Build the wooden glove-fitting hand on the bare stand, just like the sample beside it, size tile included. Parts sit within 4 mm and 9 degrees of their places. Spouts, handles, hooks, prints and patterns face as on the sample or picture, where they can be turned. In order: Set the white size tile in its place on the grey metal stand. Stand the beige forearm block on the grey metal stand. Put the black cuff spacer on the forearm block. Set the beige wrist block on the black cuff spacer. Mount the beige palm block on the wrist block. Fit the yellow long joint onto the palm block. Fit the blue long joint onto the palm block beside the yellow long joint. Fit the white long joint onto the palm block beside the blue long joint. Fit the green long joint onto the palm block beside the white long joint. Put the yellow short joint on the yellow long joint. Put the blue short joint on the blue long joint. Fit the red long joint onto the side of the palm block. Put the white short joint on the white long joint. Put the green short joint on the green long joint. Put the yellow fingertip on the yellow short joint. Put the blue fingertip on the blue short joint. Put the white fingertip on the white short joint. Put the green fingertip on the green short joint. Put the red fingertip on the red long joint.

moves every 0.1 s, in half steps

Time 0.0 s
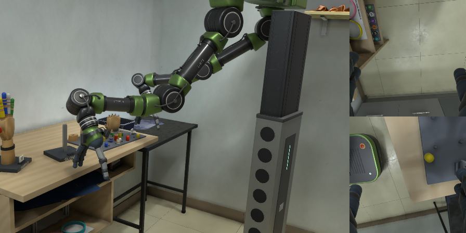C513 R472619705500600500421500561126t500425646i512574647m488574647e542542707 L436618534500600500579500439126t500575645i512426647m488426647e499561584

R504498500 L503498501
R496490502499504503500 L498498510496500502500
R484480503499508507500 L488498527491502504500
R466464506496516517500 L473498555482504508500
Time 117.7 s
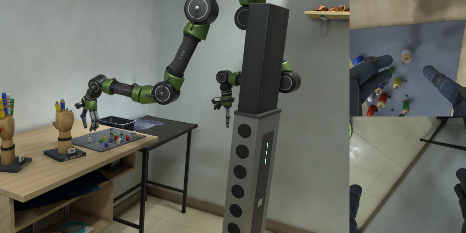C513 R576608735496587549466452581126t500425646i512574647m488574647e642547671 L402619672500600500425500566042t500530646i512471646m488471647e496562630

hold
hold
hold
L502510499t500495500i500504500m500505500
L502522499i500505500
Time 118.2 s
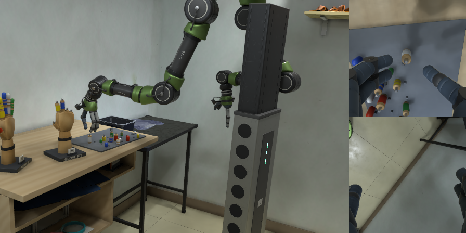C513 R576608735496587549466452581126t500425646i512574647m488574647e642547671 L402620672500600500425500566041t500529646i512472646m488472647e496562630

L502536499t500495500m500505500
L502544499t500495500i500505500m500505500
L502544499t500495500i500505500m500505500
L502538499t500495500i500505500m500505500
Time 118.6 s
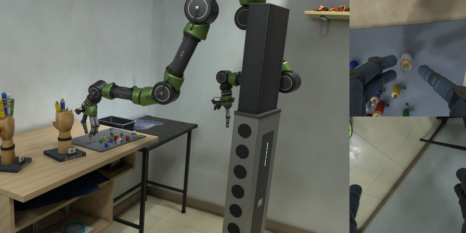C513 R576608735496587549466452581126t500425646i512574647m488574647e642547671 L402626672500600500425500566027t500522646i512478646m488478647e496562630

L502528499t500495500i500505500m500505500
L502518499t500495500i500505500m500505500
L502510499t500495500i500505500m500505500
Lt500495500i500505500m500505500
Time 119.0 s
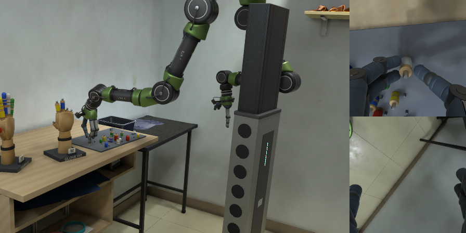C513 R576608735496587549466452581126t500425646i512574647m488574647e642547671 L402630672500600500425500566017t500517646i512483646m488483647e495562630

Lt500495500i500505500m500505500
Lt500495500i500505500m500506500
Lt500500499i500502500m500501500
L502496499t500494497i500503498m500505498
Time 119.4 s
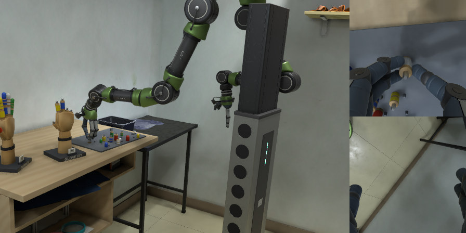C513 R576608735496587549466452581126t500425646i512574647m488574647e642547671 L402630672500600500425500566010t500514646i512487647m488487648e495562630

L502484499t500489495i500507497m500508496
L502466499t500485494i500510496m500511495
L499436492501496502500
L497412482499494503500m500511495
